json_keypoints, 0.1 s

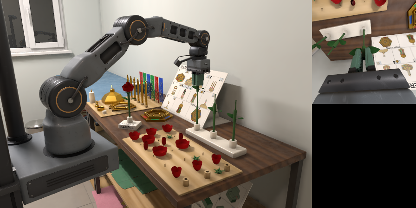R 650 -1 250, 0 0 -100, 10 99 0, 11. Base. Camera -167 -760 476, 58 76 -28, 79 -61 -2
{"arm": {"points": [649.6, -0.6, 370.0, 648.6, -15.9, 250.0, 651.8, 14.6, 250.0]}, "base": [0.0, 0.0, 0.000]}

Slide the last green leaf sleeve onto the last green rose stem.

{"arm": {"points": [649.6, -0.6, 345.9, 649.2, -10.5, 225.9, 651.3, 9.4, 225.9]}}
